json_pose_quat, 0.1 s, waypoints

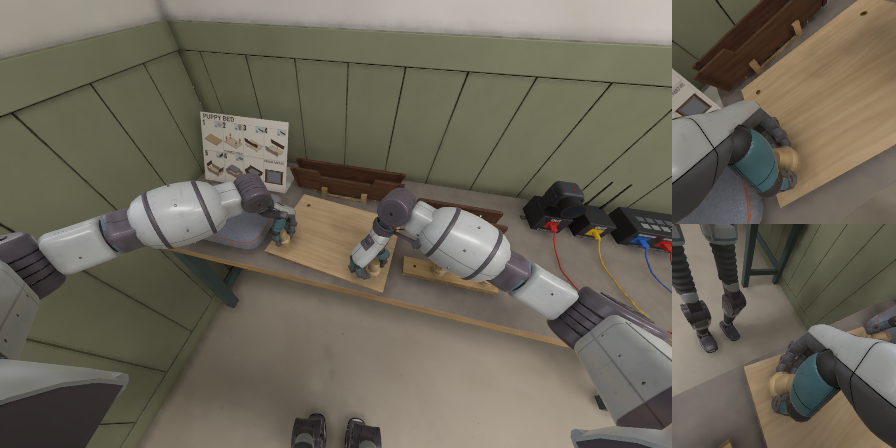R 499 -82 873, 12 -27 -95, -40 87 -30, 37, tips 21 29 153, 35 85 154, 8 87 154. L 599 240 871, -28 10 -96, -91 28 29, 39, tips 22 -29 153, 33 -88 155, 8 -88 155. Base. Head 5 50. Camera 128 7 1526, 64 6 -77, 9 -100 0
{"right": {"position": [0.499, -0.082, 0.873], "rotation": [0.029, -0.209, 0.966, -0.148], "gripper": 0.037, "thumb": [0.021, 0.029, 0.153], "index": [0.035, 0.085, 0.154], "middle": [0.008, 0.087, 0.154]}, "left": {"position": [0.599, 0.240, 0.871], "rotation": [0.081, 0.586, -0.796, -0.124], "gripper": 0.039, "thumb": [0.022, -0.029, 0.153], "index": [0.033, -0.088, 0.155], "middle": [0.008, -0.088, 0.155]}, "base": [0.000, 0.000, 0.000], "head": [0.086, 0.872]}

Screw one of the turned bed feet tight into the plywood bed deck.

{"right": {"position": [0.500, -0.082, 0.872], "rotation": [0.029, -0.212, 0.966, -0.146], "gripper": 0.022, "thumb": [0.027, 0.066, 0.140], "index": [0.032, 0.068, 0.149], "middle": [0.008, 0.068, 0.147]}, "left": {"position": [0.598, 0.241, 0.870], "rotation": [0.066, 0.439, -0.886, -0.135], "gripper": 0.024, "thumb": [0.024, -0.065, 0.141], "index": [0.031, -0.067, 0.149], "middle": [0.008, -0.069, 0.147]}, "base": [0.000, 0.000, 0.001], "head": [0.101, 0.870]}
